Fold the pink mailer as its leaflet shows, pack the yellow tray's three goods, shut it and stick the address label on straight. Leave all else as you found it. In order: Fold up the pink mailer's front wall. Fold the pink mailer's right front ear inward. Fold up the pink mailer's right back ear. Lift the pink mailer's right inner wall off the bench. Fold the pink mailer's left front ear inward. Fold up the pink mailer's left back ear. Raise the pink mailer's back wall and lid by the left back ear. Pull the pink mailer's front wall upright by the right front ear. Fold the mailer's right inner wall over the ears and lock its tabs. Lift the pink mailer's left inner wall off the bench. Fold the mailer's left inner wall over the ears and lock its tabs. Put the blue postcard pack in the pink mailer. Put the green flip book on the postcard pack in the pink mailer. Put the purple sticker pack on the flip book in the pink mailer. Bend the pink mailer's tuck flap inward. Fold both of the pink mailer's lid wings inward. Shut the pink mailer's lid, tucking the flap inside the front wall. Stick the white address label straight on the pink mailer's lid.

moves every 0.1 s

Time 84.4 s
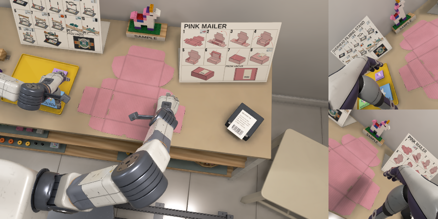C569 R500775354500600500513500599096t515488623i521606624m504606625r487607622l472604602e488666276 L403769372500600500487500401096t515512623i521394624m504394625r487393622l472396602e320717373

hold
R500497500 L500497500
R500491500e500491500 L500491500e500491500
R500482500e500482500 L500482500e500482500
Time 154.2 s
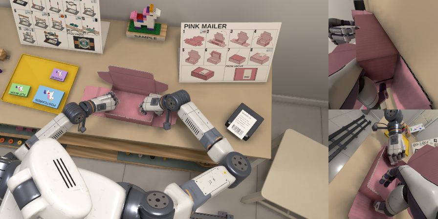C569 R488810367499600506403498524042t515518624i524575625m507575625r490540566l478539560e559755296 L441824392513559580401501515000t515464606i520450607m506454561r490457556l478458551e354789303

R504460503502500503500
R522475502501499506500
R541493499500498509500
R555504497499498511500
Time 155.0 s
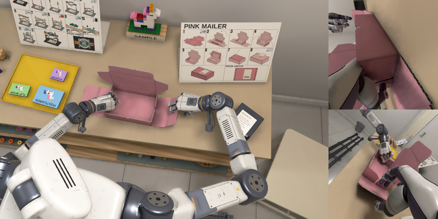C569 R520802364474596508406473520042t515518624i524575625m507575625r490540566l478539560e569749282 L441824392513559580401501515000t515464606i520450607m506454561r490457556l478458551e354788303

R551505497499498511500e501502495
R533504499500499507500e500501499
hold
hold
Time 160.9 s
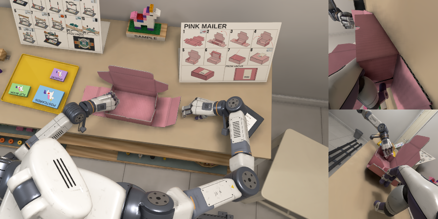C569 R531816365466594507408465519042t515518624i524575625m507575625r490540566l478539560e563756285 L441824393513559580401501515000t515464606i520450607m506454560r490457556l478458551e354788303

R480508508502499509500
R475496508502500511500
R476492507501500510500e496505501
R477488508501500508500m499500500
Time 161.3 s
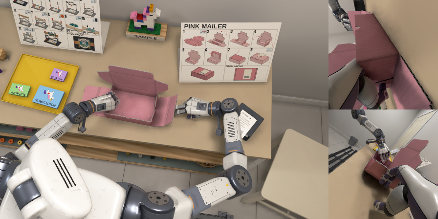C569 R522816367454588509414453517042t515518624i524575625m507575625r490540566l478539560e560760287 L441824393513559580401501515000t515464606i520450607m506454560r490457556l478458551e354789303

R477486508501500508500
R476487507501500507500
R475489507501500506500
R474491508501500506500m500501500
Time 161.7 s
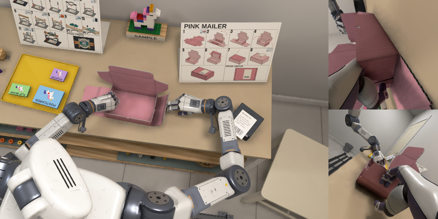C569 R512810369446583511418445516042t515518624i524575625m506575625r490540566l478539560e559762287 L441824393513559580401501515000t515464606i520450607m506454560r490457556l478458551e354789303

R473493508501500506500
R473496508501500504500
R472499509501500503500e493505505
R472503509500500502500
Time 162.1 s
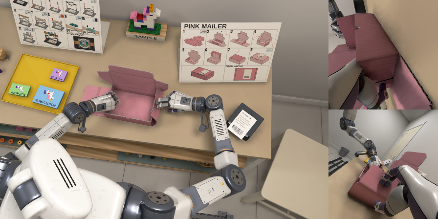C569 R501807371440579512422439515042t515518624i524574625m506575625r490540566l478539560e555765289 L441824393513559580401501515000t515464606i520450607m506454561r490457556l478458551e354789303

R473506509
R475510507499500498500i500501501
R480513506499500495500
R485514506498500491500i500502501m501501501
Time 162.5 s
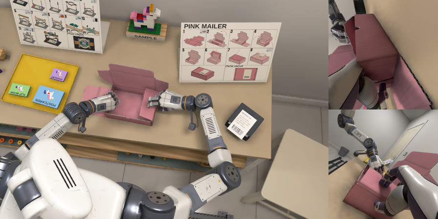C569 R491810373442580512421441515041t515518624i524575625m506574624r490540566l478539560e552767291 L441824393513559580401501515000t515464606i520450607m506454560r490457556l478458551e354789303

R488514505497500487500m501502501
R490513504496500482500i500500499
R492511504495500480500
R493510504495501479500e507481516
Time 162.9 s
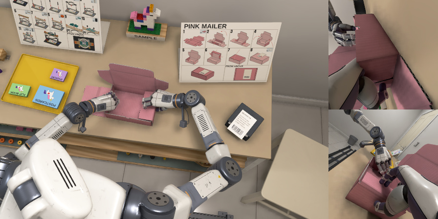C569 R487814374460591508410460517043t515517624i524575625m507576625r490540566l478539560e553764295 L441824393513559580401501515000t515464606i520450607m506454560r490457556l478458551e354789303

R494510504495501479500
R495511503495500479500t500506500i500498500m499498500r500500499l500500499
R496512503495500479500t501509499i500497500m499496499r500500497l501501498
R496514503495500479500l501500497
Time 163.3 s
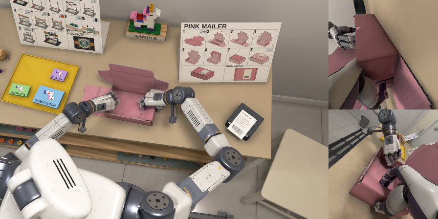C569 R486817374488599503403487519042t515518624i524574625m506576625r490540565l479539559e554757302 L441824393513559580401501515000t515464606i520450607m506454561r490457556l478458551e354789303

R496514503496500480500r500500497l501500497
R497510503497500487500t500507499i500498500r500500497
R499506503m500498500r500500497l500500498
Rt500505499i500499500m500499500r500500497l500501498
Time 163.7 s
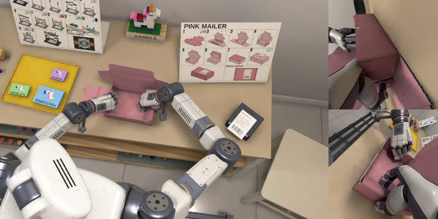C569 R486820374506600499402506520038t515520624i524572625m506573624r490540561l479539556e551754308 L441824393513559580401501515000t515464606i520450607m506454561r490457556l478458551e354789303

Rt500504500i500501501m500501501r500501498
Rt500502500l500501499
R500503502499500499500t500511499i499497500m500497500r500501501l500500501 L497518501
R501504502499500498500t501515497i499494498m500495498l500500501 L497516501501499501500
